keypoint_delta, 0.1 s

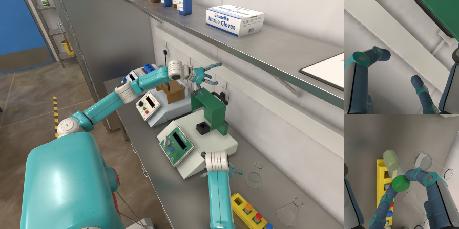R 177 731 449, 29 90 32, 96 -27 -10, 126, tips 0 -95 109, 17 0 124, 0 62 123, -16 0 124. L 171 502 841, 85 44 28, -42 90 -15, 126, tips 0 94 111, 30 0 124, 0 -83 118, -29 0 123. Camera 940, -4 65 76, 100 6 0

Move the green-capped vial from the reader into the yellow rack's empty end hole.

R498515502522515464514487479t500500500i487500494m500500501r512500494 L500500500i499500500m500500500r501500500
